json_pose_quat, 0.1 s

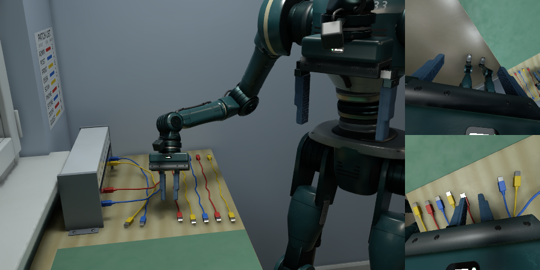R 381 -367 69, 38 32 -87, 65 -76 0, 24. L 524 181 427, 0 0 -100, 0 -100 0, 110. Base. Camera 1074 430 615, -68 -65 -33, -68 73 -4
{"right": {"position": [0.381, -0.367, 0.069], "rotation": [0.090, -0.907, -0.332, -0.241], "gripper": 0.024}, "left": {"position": [0.524, 0.181, 0.427], "rotation": [0.000, 1.000, 0.000, 0.000], "gripper": 0.110}, "base": [0.000, 0.000, 0.000]}

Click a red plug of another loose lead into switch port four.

{"right": {"position": [0.369, -0.354, 0.066], "rotation": [0.107, -0.882, -0.395, -0.234]}, "left": {"position": [0.524, 0.181, 0.426]}}
